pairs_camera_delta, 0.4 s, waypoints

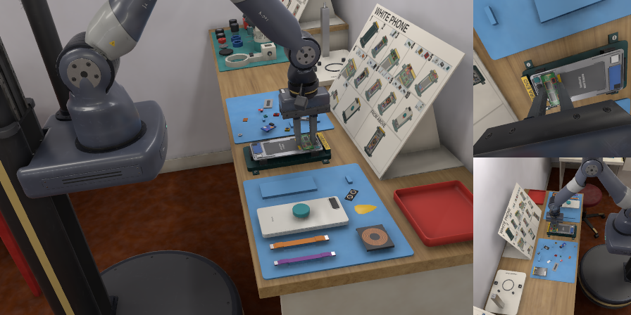R 168 -46 1072, 12 84 53, -99 16 -3, 24. Base. Camera 593, -12 -84 -53

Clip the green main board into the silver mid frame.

position x=+1 y=+0 z=+1 rotation rx=+0.3 ry=-0.3 rz=-0.5 grip=+15 | base forward=+0 left=+0 turn_left=+0.0
